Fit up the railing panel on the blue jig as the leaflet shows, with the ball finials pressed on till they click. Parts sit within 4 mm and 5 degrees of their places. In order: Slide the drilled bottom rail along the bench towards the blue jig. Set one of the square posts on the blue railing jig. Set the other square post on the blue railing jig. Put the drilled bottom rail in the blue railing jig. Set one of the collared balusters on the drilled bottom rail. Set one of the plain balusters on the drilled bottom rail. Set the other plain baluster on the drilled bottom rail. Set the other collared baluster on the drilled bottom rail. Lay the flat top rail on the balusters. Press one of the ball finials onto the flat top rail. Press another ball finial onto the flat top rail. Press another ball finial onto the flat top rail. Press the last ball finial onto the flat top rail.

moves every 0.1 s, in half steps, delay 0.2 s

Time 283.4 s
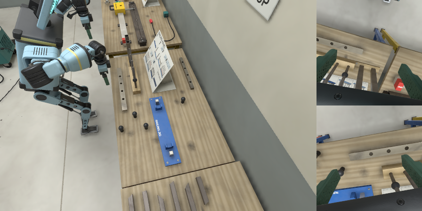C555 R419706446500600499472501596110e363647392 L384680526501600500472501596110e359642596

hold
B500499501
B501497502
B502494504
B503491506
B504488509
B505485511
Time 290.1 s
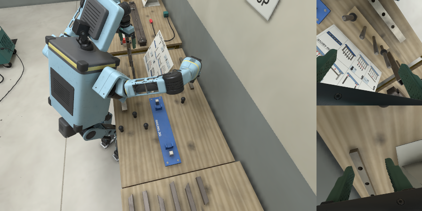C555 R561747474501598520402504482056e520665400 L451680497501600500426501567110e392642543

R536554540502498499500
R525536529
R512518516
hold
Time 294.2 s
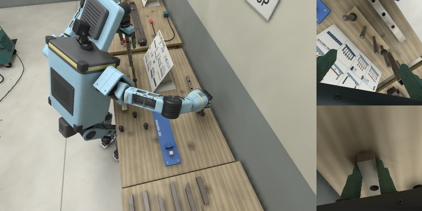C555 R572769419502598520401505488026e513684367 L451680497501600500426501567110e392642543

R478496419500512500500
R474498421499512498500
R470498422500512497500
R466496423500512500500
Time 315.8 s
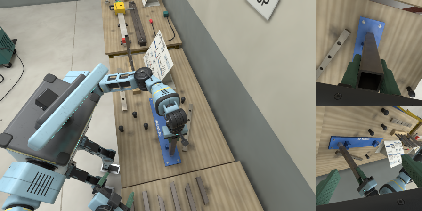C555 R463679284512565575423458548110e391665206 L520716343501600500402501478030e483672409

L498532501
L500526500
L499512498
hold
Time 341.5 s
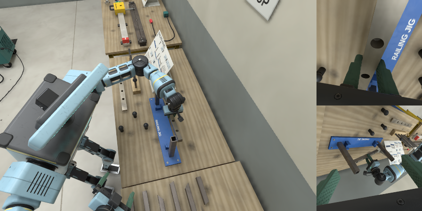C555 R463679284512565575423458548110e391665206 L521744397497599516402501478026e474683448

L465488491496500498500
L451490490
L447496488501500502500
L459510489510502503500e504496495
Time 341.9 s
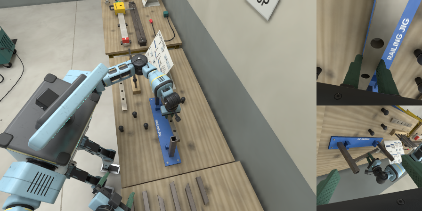C555 R463679284512565575423458548110e391665206 L515743396498599514402501478026e472683451

L475524494516502505500e514502476
L489528496519500505500e518508468
L498526497518500504500e519508465
L499524498517500502500e517508467
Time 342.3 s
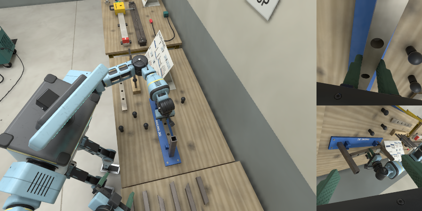C555 R463679284512565575423458548110e391665206 L509749394495597524402500478026e474685447

L499520498514500502500e515510468
L499516498508500501500e508508481
L498514497e504508492
L499512498e502506496
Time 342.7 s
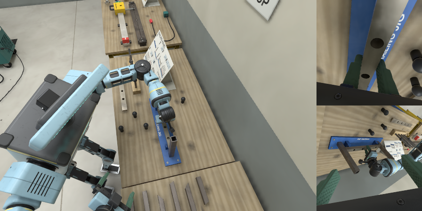C555 R463679284512565575423458548110e391665206 L509757394493594535402501479026e477687441

L499508498e502504496
L499500498e502500496
Le500500500
hold
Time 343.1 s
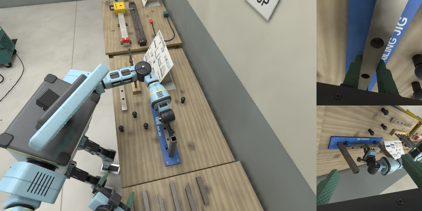C555 R463679284512565575423458548110e391665206 L509759394493593535402501478026e478689441

hold
L499504498500500500520
hold
hold
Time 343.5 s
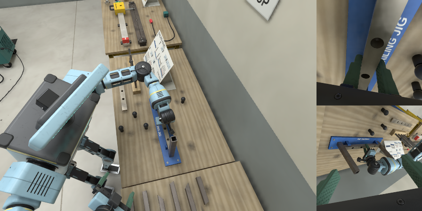C555 R463679284512565575423458548110e391665206 L509759394493594535402501478034e478689441

hold
L498498501
L498480501
L498460501
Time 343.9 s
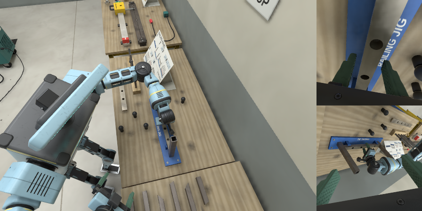C555 R463679284512565575423458548110e391665206 L508760394493594535402501478046e477689441

L493452501492500499500
L482452503482500496500
L468448507475500494500e465474565
L452444510469500493500
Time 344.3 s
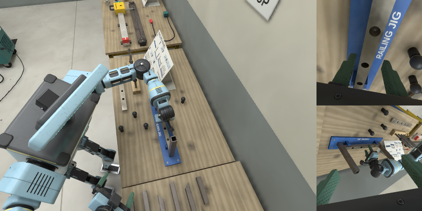C555 R463679284512565575423458548110e391665206 L506749395495596526402501478046e475685446

L439438512468500495500
L429434517471500495500
L429434520478500497500
L433438521486500498500
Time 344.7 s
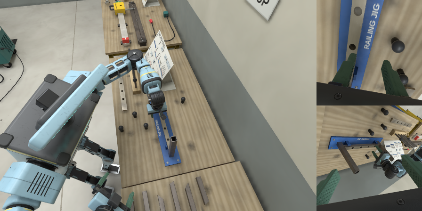C555 R463679284512565575423458548110e391665206 L494737397500600506402501478046e463681464

L448452518
L464468513498500501500
L482484506
hold
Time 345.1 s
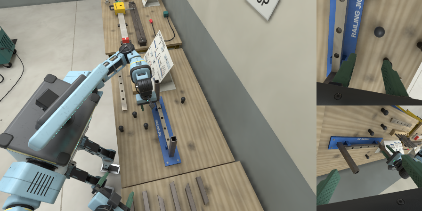C555 R463679284512565575423458548110e391665206 L482726401502600499402502478046e454679472

hold
hold
R500498500
R498488501e492478503 L500488500e502502499
R497470500499500498500e485450507 L502470499499500498500e503502498
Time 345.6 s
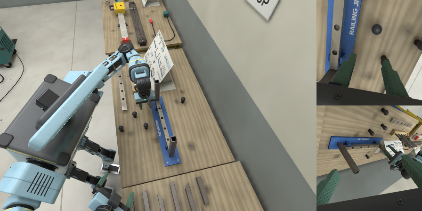C555 R463679284512565575423458548110e391665206 L482725401501600499402501478046e453679472

R496452501e483432511 L502454499e502498496
R497446502500500497500e486430511 L500448500499500498500e502492493
R498450501e487436510 L498452501e499484493
R499458498e489440509 L500458500e495478494
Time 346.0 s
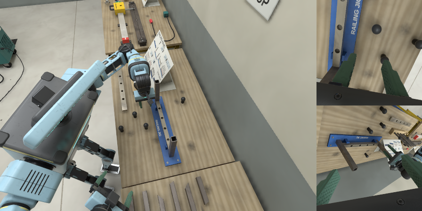C555 R462671284513565575422460548110e388652208 L482717401502600499402502478046e454679471

R499460498e489438511 L500460500502500499500e494474492
R500460500e490436513 L499460498e491474492
R503466500e491438515 L500466500500500500500e490478490
R504478499500500503500e494442515 L500478500500500503500e487482490
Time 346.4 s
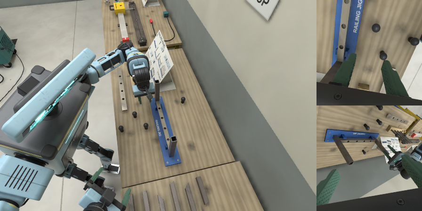C555 R462660284513565575422460548110e385638211 L482706401503600499402503478046e453673470

R506498498e500466510 L500498500501500504500e493500491
R506508498500500503500 L502506499e499512493
hold
hold
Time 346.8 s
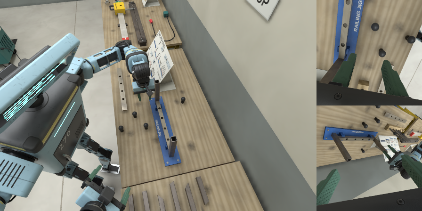C555 R462658284512565575423459548110e385630213 L482704401501600499402501478046e451673468

hold
R497502502 L493496521
R498510501 L487494543
R500516500 L479492567
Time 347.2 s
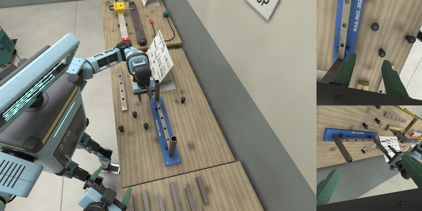C555 R463658284512565575423458548110e385631213 L482704401501600499402501478046e450672469

R500518500 L471494586
R498524501 L468498596
R498528501 L466500597
R500532500 L466500597
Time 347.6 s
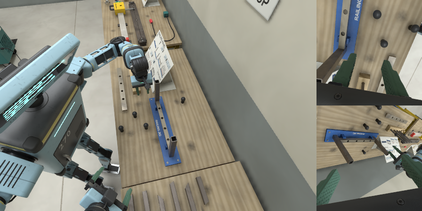C555 R463663284512565575423458548110e385632212 L475703420501600499402501478046e434668482

R500534500500502500500 L468500599
R498536501 L469502600
R498534501 L469502600
R500530500 L468504599e403466512
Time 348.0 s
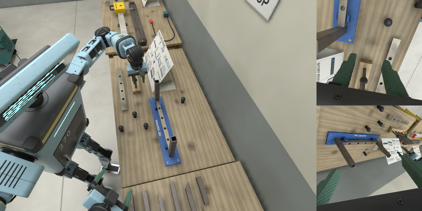C555 R462671284512565575423458549110e385635211 L468703442501600500402501479046e410660491

R500526500 L468504599
R501522502 L471504593
R500520500 L473504586
R500514500 L479504567
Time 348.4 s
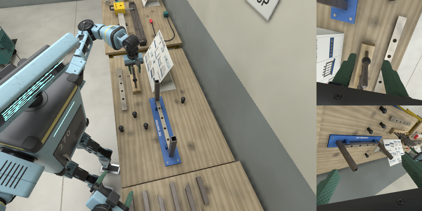C555 R463677285513565575423458549110e385637210 L461704463501600500402501479046e390652493

R500508500 L487504545
R500504500 L494504522
L498500507
hold
